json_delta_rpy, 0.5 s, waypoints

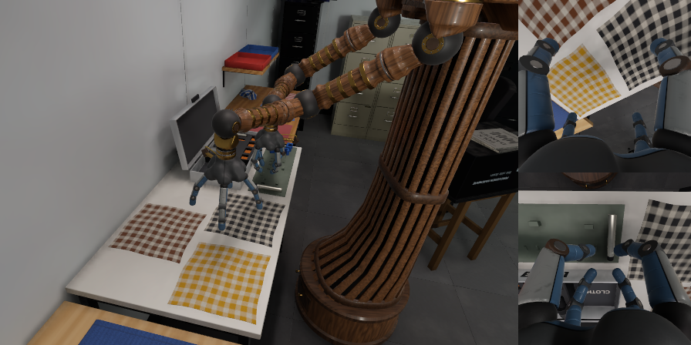R 530 27 934, 0 0 -100, 82 57 0, 54, tips 0 -37 178, 37 0 179, 0 36 179, -37 0 179. L 671 388 999, 0 0 -100, 0 -100 0, 195, tips 0 110 179, 110 0 179, 0 -110 179, -110 0 179. Base. Camera 577 1213 1640, -1 -85 -53, -100 -3 6

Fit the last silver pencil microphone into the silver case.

{"right": {"position": {"x": -9.5, "y": 21.1, "z": -54.9}, "rotation": {"roll": 0.3, "pitch": -0.1, "yaw": 0.1}, "grip": 0.27, "thumb": {"thumb_x": 0.0, "thumb_y": 0.4, "thumb_z": 0.0}, "index": {"index_x": -0.4, "index_y": 0.0, "index_z": 0.0}, "middle": {"middle_x": 0.0, "middle_y": -0.2, "middle_z": 0.0}, "ring": {"ring_x": -0.2, "ring_y": -0.8, "ring_z": -0.1}}, "left": {"position": {"x": -0.2, "y": 0.4, "z": -0.4}}, "base": {"forward": 0.1, "left": -0.1, "turn_left": 0.0}}
